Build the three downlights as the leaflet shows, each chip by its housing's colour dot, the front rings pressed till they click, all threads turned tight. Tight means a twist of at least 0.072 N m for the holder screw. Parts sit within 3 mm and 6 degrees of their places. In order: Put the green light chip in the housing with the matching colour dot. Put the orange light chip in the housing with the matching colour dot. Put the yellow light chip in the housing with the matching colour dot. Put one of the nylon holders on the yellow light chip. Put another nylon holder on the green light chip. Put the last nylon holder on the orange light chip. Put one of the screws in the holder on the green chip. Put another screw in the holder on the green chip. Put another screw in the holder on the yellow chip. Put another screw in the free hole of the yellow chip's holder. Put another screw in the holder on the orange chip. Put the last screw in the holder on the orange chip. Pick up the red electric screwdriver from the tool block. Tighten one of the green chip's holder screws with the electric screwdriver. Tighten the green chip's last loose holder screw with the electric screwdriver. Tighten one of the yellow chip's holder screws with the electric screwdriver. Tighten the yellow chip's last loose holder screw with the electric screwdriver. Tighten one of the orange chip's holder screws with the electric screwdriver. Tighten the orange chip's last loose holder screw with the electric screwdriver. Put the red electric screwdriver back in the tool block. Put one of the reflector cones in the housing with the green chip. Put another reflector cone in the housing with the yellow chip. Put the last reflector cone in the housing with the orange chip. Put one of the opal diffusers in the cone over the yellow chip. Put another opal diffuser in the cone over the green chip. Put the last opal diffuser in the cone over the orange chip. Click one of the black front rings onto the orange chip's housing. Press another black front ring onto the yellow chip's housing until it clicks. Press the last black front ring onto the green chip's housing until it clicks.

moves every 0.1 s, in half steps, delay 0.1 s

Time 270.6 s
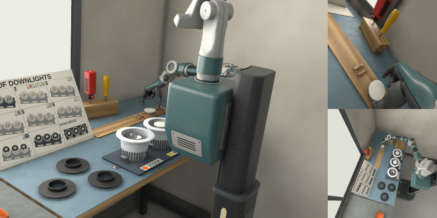C519 R499657702501600499403501525042t515507624i515586625m507544574r490540566l479539559e580597641

hold
hold
hold
hold
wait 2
R502512497500498500500
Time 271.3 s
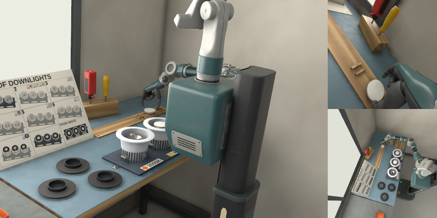C519 R498657703500600500403500526042t515507624i515586625m507544574r490540566l479539559e580598641

R503524495
R502528497
R499518497
R500510496
hold
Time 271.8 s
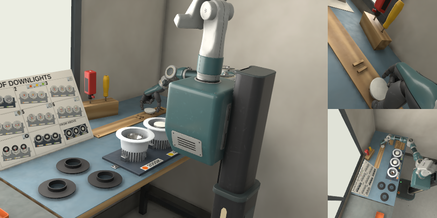C519 R499662703500600500403500525042t515507624i515586625m507544574r490540566l479539559e579600641

hold
Rt500503500i500497500
Rt500505500i500495500
hold
Rt500505500i500495500
Rt500499500i500495500
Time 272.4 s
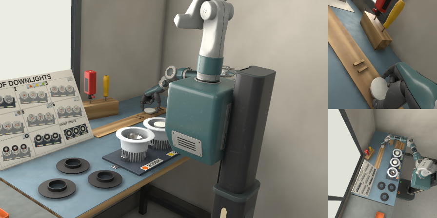C519 R499662702500600500403500525036t515511624i515582625m507544574r490540566l479539559e579600641

Rt500503500m500500499
Rt501510499i501491499m500500497r500501498l500500498
Rt501516498i501488498r500500497
Rt501515499m500500497l501500497
Rt500516498i501485498m500500497r500500497
